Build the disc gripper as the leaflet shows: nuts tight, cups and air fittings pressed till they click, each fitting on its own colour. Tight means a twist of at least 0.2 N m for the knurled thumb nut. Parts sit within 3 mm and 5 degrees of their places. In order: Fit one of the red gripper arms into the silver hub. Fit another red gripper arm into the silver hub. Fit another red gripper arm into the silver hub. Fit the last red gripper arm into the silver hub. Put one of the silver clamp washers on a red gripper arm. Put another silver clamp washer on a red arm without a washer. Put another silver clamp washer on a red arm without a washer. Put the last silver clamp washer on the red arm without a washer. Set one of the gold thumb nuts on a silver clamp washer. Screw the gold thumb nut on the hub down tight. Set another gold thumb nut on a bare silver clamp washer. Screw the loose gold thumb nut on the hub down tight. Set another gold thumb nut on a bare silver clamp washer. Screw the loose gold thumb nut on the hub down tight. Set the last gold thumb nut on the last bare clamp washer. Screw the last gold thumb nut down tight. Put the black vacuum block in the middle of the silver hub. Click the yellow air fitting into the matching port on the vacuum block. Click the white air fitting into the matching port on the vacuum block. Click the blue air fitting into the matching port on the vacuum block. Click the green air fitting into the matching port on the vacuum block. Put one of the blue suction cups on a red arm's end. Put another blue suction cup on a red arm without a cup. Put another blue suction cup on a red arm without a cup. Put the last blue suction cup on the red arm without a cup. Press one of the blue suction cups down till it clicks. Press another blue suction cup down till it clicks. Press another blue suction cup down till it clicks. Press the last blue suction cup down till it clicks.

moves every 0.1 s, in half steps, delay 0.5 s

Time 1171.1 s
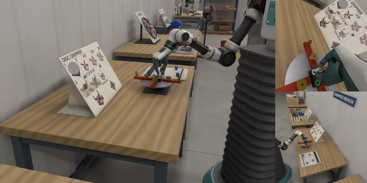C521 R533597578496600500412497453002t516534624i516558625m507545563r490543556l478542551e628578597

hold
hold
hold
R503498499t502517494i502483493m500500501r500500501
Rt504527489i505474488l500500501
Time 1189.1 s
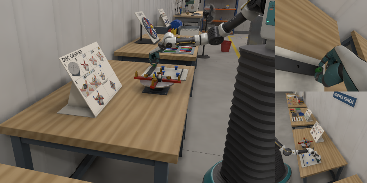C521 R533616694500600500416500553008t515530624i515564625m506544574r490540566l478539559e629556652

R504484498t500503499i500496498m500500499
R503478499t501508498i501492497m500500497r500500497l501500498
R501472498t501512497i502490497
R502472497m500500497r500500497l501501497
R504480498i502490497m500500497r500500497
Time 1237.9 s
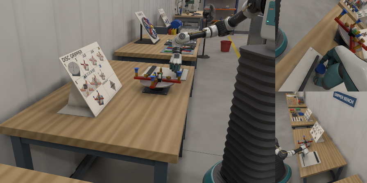C521 R569620642500600500479500402022t515521624i515573625m507544574r490541566l478539559e646546668

Rt500504500i500495500
Rt500504500i501495500
Rt500505500i501495500
Rt500502499i500498499
Rt501506498i501494498m500500499r500500499
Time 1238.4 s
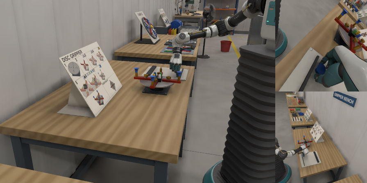C521 R569620642500600500479500402011t515528624i515565625m507544574r490541566l478539559e647545668

R501494498t501510497i501490497m500500497r500500497l501500497
R501488498t501511497i502489497
R501480498t501511497m500500497r500500497
R501476498t501511497m500500497r500500497l501501498
R501470498t501511497m500500497l501501498
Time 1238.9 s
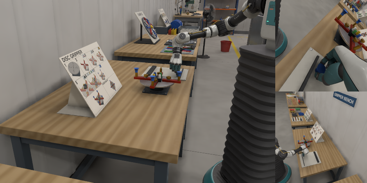C521 R569620642500600500479500402005t515532625i516560626m507544574r490541566l478539559e647545668

R499470497m500500497r500500497l500500498
R501478498m500500497l500500498
Rm500500497r500501497l500500498
R501496498
Rt502510497m500500497r500501498l500501498
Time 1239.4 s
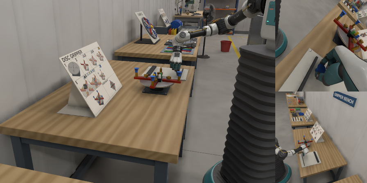C521 R569617642500600500479500402002t515533624i516558625m507544570r490540562l479540556e646542670

hold
R499482494
R494456491499500502500m500501499r499501499l500501499
R482428481
R465410462497500501500
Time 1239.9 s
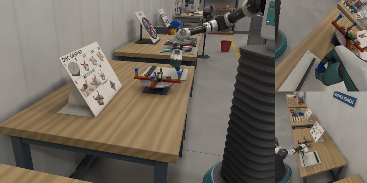C521 R569613642500600500479500402001t515534624i517558625m507544565r490541558l479540552e646538672

R445402449494500501500
R428404445495500504500
R416424442496502507500
R405450434497504508500
R407478426497504508500
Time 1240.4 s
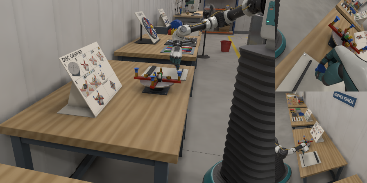C521 R568606641500600500479500402002t515534624i517558625m507545563r490542556l478542551e644531674

R417502416498500503500
R444526429
R472544455
R494544484
R504524498
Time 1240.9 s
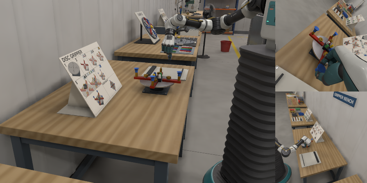C521 R550587627496600496478495403002t515534624i517558625m507545563r490542556l478542551e633545663

hold
hold
hold
hold
hold
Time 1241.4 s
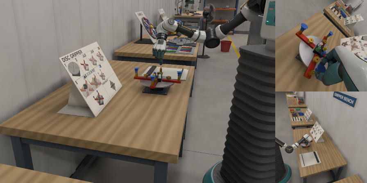C521 R537593613495600495478494403002t515534624i516558625m507545563r490542556l478542551e620559641

hold
hold
hold
R504500498500498500500t503511497r500501500
R504504498499498502500
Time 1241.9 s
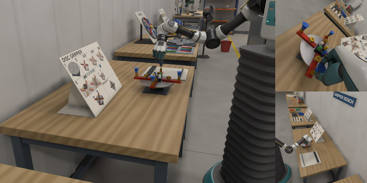C521 R538594613495600495478494403003t516533624i516559625m507545563r490542556l478542551e621560641

R504506498
R503506499
R501506498
R502506497
R504506498
R503504499
R503502499
hold
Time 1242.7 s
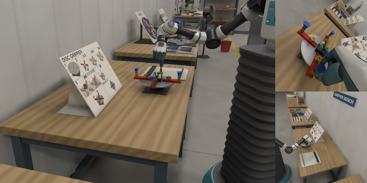C521 R538596614494600494479493402004t517533624i516559625m507545563r490543556l478542550e621560641

hold
R503498499500498500500t500506498i500495498
Rt501500500i500499500
Rt500498500i500502500
Rt500496500i500504500
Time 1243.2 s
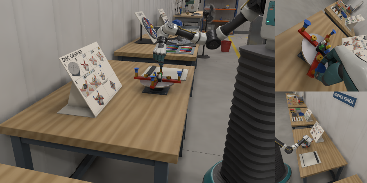C521 R538598613494600494479493402004t517533624i516559625m507545563r490543556l478542550e621561641

Rt500490500i500511500m500500502r500499502l500499501
R502496497t499489500i499513500m500497504r500500504l501498505
Rm500499506r500499504l500499504
R502492497m499500506r500497504l501498504
R501482498i500501500m499500506r500498504l501499504
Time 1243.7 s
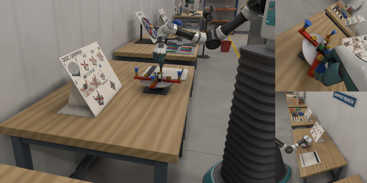C521 R538598614494600494480493402006t516531624i516561626m507545563r490543556l478542550e621561640

R503468499m500500505r500498504l501499504
R503450499r500500502
R503442499r500500502
R501456498m500500501l500500501
hold
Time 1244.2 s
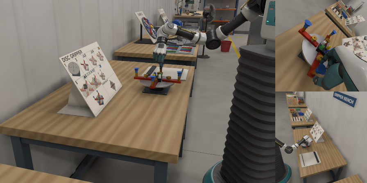C521 R538597613494600494480493402024t516520624i515574625m506544570r490540561l478539556e621561640

hold
Rr500500501
hold
Rt504502501i500504500m500500501
Rt528516498i501523499m499499515r500500505l500500501
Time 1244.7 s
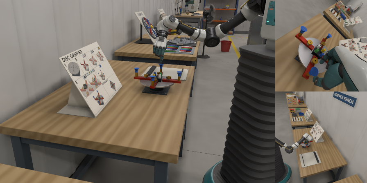C521 R538588614494600494480493402024t516520624i515574626m507543574r490540565l479539559e620558643

Rt548537485i504544491m497528545r498510535l500500514
Rt546556468i509553480m497581544r494552553l492522540
Rt519563457i509544474m499601513r493596529l483566536
Rt494550462i507525481m501575485r494587499l480579510
Rt485527480m501532482r499548482l486557487
Rt491507497i500499501m500507495
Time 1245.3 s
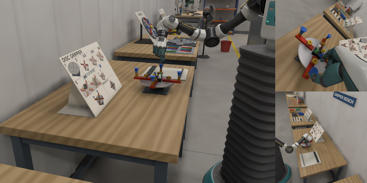C521 R538588613494600494480493402022t534528625i516589626m506542585r490539570l478539561e620558643

Rt497493507i494477519m499483510r501494504l499503497
Rt493479512i491445529m500429514r502455517l502483510
Rt483466511i492419521m501403481r505414496l512441510
Rt471457500i497435507m502426458r507417459l518424480
Rt472463495m501468455r506452451l515444460
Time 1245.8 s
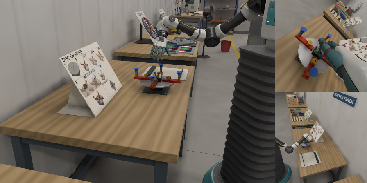C521 R538588613494600494480493402028t560601575i526642599m504647608r482637605l458617591e620558643

Rt482479494i501489498l509480466
Rt492491497i500496499l503498487
Rt496496497i500495499m501499498r500500494l501500495
R501500498503502495500i500498500l500500496
R499510497509502489500i500497499
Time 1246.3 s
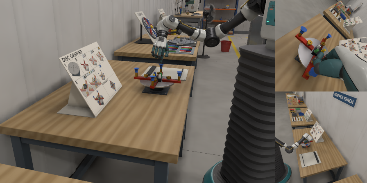C521 R538588613494600494480493402000t536561587i516558627m505547588r489544587l472546587e620558643

R498516496511502488500
R498516496i500499500
R501514498
R503514499
R503514499
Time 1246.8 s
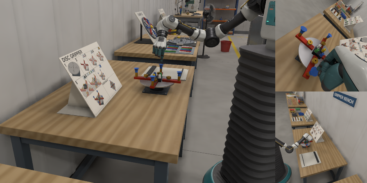C521 R538588614496600495479495402000t522545581i517550625m506543574r490540567l477538560e620558643

R504518501
R503522502
R502524504
hold
hold
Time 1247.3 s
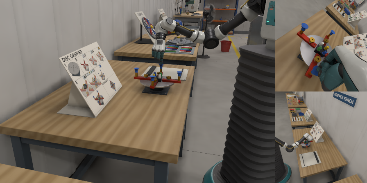C521 R537592613500600499478499402000t521544580i517547624m506543574r490540566l477538560e617559637

Ri499504502
Ri499505502
Ri499506502
Ri499506502
R504514505i499507502
R505506503
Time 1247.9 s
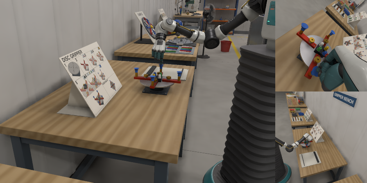C521 R537593613499600499479498402000t521544580i518545623m506543574r490540566l477538560e617560637

R503494502i499507502
R504480498i499507502
R511458483
R521444461i500499500
R542456427i500497499
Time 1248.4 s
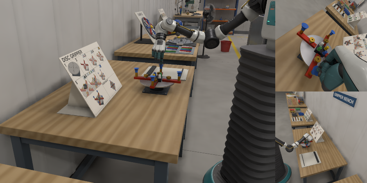C521 R538592613500600499479499402000t521544580i517547624m506543574r490540566l477538560e617559637

R556476398
R568492377
R568496377
R563504388
R552510405
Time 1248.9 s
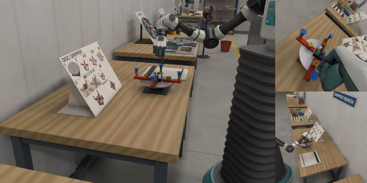C521 R540585609500600499478500402000t521544580i517550625m506543574r490540566l477538560e617559639

R536524432
R521536461
R511534483
R505524496
R501516498
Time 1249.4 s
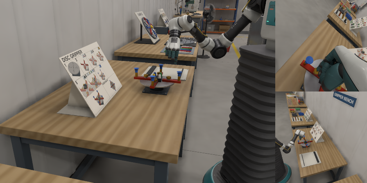C521 R556584582500600500478500402000t521544580i517548625m506543574r490540566l477538560e625572624

R501516498
R502516497i500499500
R503520499i500499500
R501522503i500502501
R502522504i499504501
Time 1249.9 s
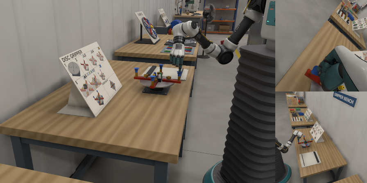C521 R559592575500600499478500402000t521544580i517548625m506543574r490540566l477538560e631578613

Ri499505502
Ri499504502
Ri499507503
hold
hold
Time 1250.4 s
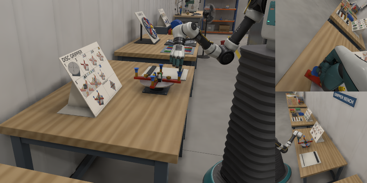C521 R559593574499600498479498402000t521544580i518543623m506543574r490540566l477538560e631579612

R502514504
R502504504i499507502
R502492501i499507502
R499478497i498508502
R488458489
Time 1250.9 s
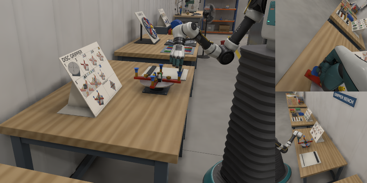C521 R559593574499600498479498402000t521544580i518544623m506543574r490540566l477538560e631579612

R470446480i500502501
R436458462i500501500
R403478447i500499500
R382490436
R379496433i500498500
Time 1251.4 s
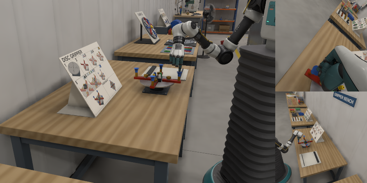C521 R559590575501600499478499402000t521544580i517549625m506543574r490540566l477538560e630578612

R391502439i500499500
R409510449
R438522466
R465534481
R487534494
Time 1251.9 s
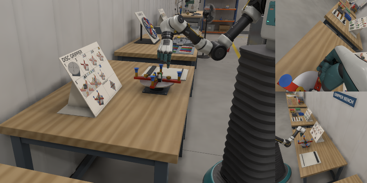C521 R539584563501600499479499402000t521544580i517549625m506543574r490540566l477538560e614569597

R497524498
R501516498
R504514498
R503516499
R504520501
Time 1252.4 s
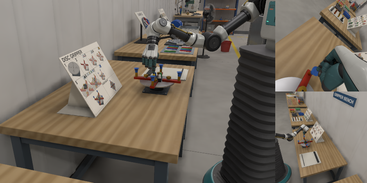C521 R522589554501600499479500402000t521544580i517548625m506543574r490540566l477538560e601554585

R503522502
R504524505
Ri499504501
hold
Ri499504502
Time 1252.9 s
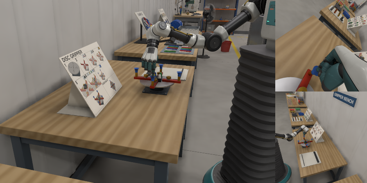C521 R521592553500600499479499402000t521544580i518546624m506543574r490540566l477538560e601555585

hold
hold
R504514505i499506502
R505504503
R503494502i499506502
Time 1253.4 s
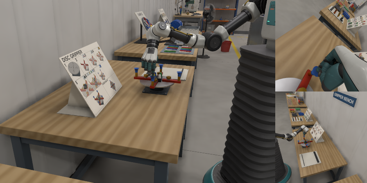C521 R521592553499600498479498402000t521544580i518545623m506543574r490540566l477538560e601554585

R503480502i499506502
R498460511502508501500i499506502
R491446525502518501500i500501500
R477456552500534500500i500497499
R463474577500548500500
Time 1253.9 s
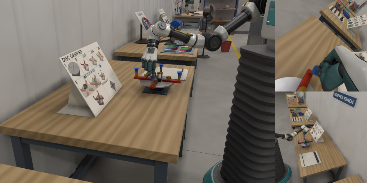C521 R521592553500600499478499402000t521544580i517547624m506543574r490540566l477538560e601554585

R454490590500556500500
R453496591500560500500
R454496590500562500500i500501500
R456498588500562500500
R459504583502554501500
